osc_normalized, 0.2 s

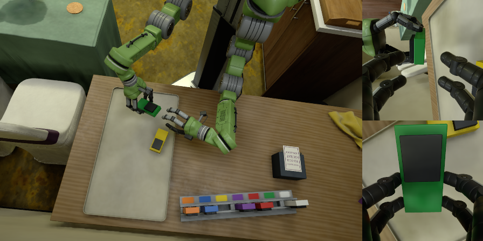R 548 122 127, -12 32 -94, 94 34 0, 46, tips 19 -31 146, 18 31 146, -18 31 146, -18 -31 146. L 503 250 159, 37 -87 -32, -13 30 -95, 44, tips 19 30 146, 18 -30 146, -18 -30 146, -18 30 146. Base. Camera 731 505 981, -30 -24 -92, -80 60 10

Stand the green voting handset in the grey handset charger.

[0.008, -0.008, 0.006, 0.009, 0.006, 0.009, 0.51, 0.000, 0.000, 0.000, 0.000, 0.000, 0.000, 0.000, 0.000, 0.000, 0.000, 0.000, 0.000, 0.047, -0.133, 0.004, -0.081, -0.022, -0.054, 0.30, 0.000, 0.000, 0.000, 0.000, 0.000, 0.000, 0.000, 0.000, 0.000, 0.000, 0.000, 0.000, 0.000, 0.000, 0.000]
